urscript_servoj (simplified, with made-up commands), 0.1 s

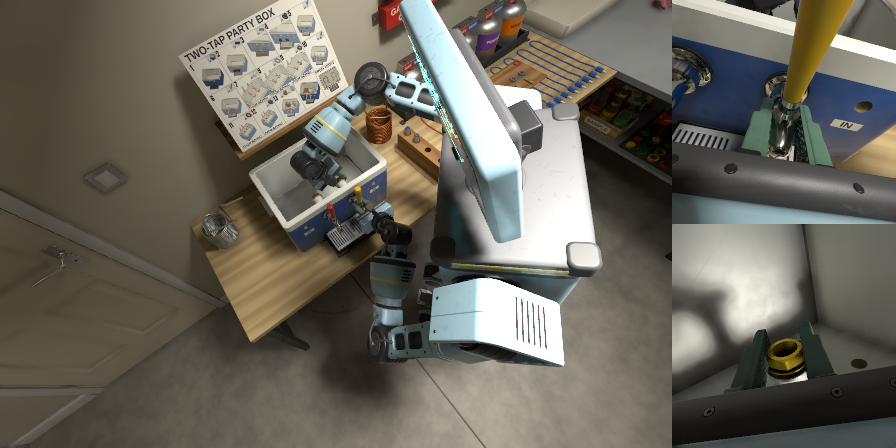R joints 110 25 -122 82 104 -93 -84, 457 -241 149, -34 -36 -87, -61 -62 50, 30. L joints 44 11 -78 117 -16 -61 -129, 363 -143 163, 69 -63 -36, -68 -73 0, 23. Torso joints 497. Base. Camera 175 386 1079, 24 -42 -87, -96 -22 -16
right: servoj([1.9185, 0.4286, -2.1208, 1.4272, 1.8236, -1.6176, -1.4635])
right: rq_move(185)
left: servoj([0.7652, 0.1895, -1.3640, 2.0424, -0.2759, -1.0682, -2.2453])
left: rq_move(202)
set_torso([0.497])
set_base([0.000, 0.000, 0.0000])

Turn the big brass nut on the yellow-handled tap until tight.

right: servoj([1.9153, 0.4246, -2.1186, 1.4159, 1.8326, -1.6267, -1.4743])
right: rq_move(157)
left: servoj([0.7683, 0.1883, -1.3641, 2.0385, -0.2708, -1.0647, -2.2473])
left: rq_move(255)
set_base([0.000, 0.000, -0.0001])
